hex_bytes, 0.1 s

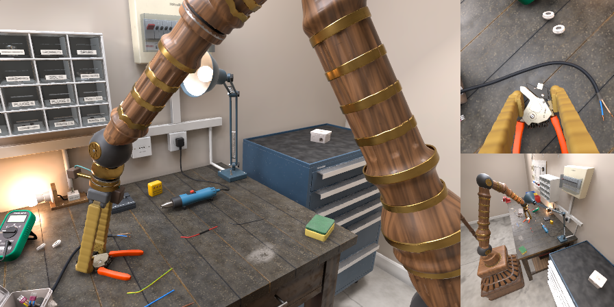R -370 518 673, -29 96 2, 6 0 100, 53. Camera 1401, 0 32 95, 100 0 0

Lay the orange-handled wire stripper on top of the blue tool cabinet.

81A8037AC800800800C88
